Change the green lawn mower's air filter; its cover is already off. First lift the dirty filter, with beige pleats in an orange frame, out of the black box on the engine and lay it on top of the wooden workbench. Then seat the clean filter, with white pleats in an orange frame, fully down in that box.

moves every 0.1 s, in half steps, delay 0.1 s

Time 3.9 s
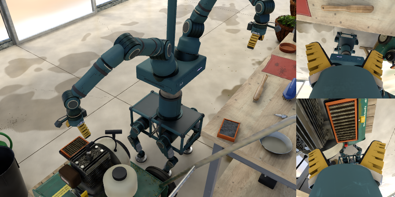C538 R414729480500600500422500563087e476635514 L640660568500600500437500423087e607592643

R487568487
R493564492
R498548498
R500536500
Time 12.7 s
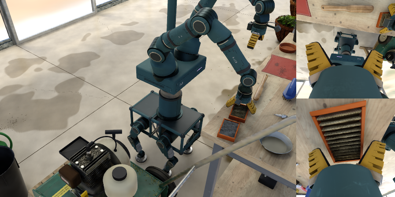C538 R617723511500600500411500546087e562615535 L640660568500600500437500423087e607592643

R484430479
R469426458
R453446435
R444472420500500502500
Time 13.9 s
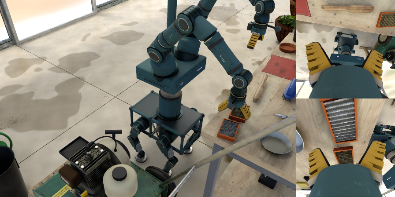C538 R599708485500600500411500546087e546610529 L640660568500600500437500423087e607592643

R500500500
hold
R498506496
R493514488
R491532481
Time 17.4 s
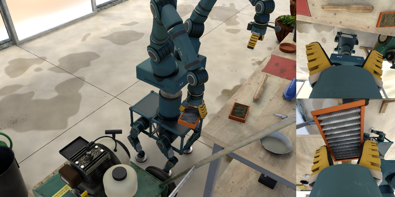C538 R547701481500600500413500550071e516599537 L640660568500600500437500423087e607592643

R392500502500504502500
R392498502500504502500
R394498502500504500500
R394500504500504500500
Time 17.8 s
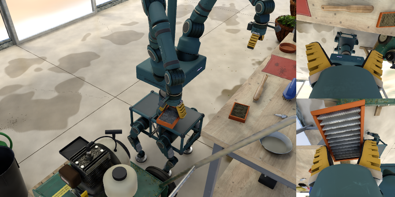C538 R524701481500600500415500553071e506597541 L640660568500600500437500423087e607592643

R390500504500504500500
R392500502500504500500
R392500500500504502500
R388500502500504502500
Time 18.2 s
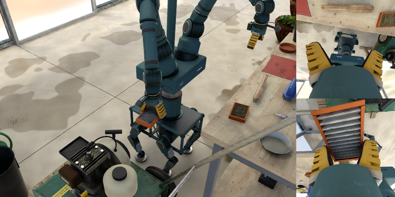C538 R501701482500600500416500555071e500596545 L640660568500600500437500423087e607592643

R392500502500504500500
R392500502500504500500
R390500502500504502500
R392500502
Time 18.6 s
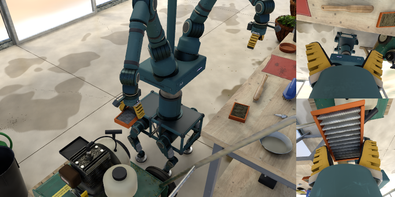C538 R477701482500600500418500557071e496597544 L640660568500600500437500423087e607592643

R392500502500504500500
R390500502500504500500
R392500502500504500500
R390500502500504502500
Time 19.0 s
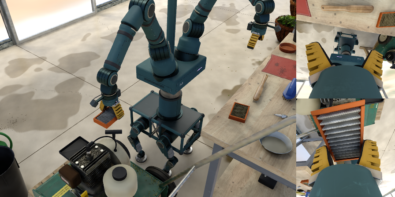C538 R454701483500600500420500559071e493601539 L640660568500600500437500423087e607592643

R392506502498506502500
R392514500498506500500
R397530496500504500500
R405548491
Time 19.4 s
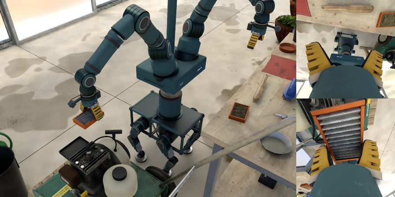C538 R431703483501600500422500562071e487609530 L640660568500600500437500423087e607592643

R421568488
R439584484
R457594483
R470602480
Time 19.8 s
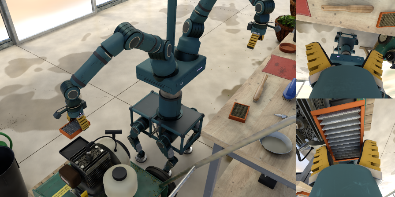C538 R415719480501600501422500563071e477625521 L640660568500600500437500423087e607592643

R485594483
R493580490
R500554496
R502530498
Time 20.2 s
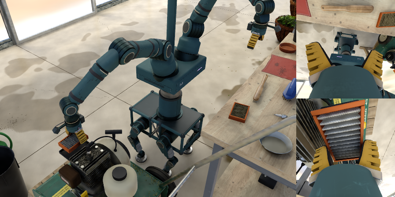C538 R411737478500600501422500563071e471640515 L640660568500600500437500423087e607592643

hold
hold
hold
R500500500
R500502500
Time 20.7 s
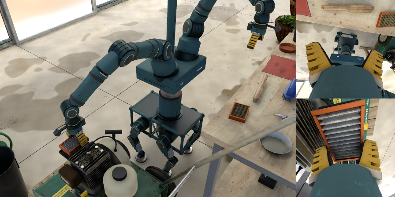C538 R412739477500600500422500563071e470642514 L640660568500600500437500423087e607592643

R500514500
R500526500500502500500
R500534500
R500534500
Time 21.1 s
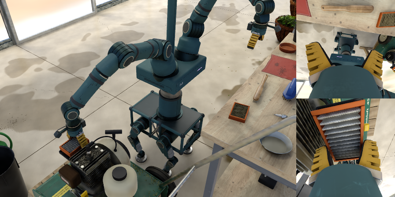C538 R411743477500600500423500563071e469644514 L640660568500600500437500423087e607592643

R500526500
R500520500
hold
R500504500
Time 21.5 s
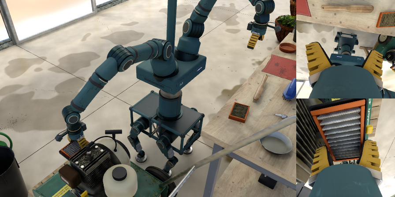C538 R411748477500600500423500563071e468648513 L640660568500600500437500423087e607592643

hold
hold
R500504500500500500519
hold
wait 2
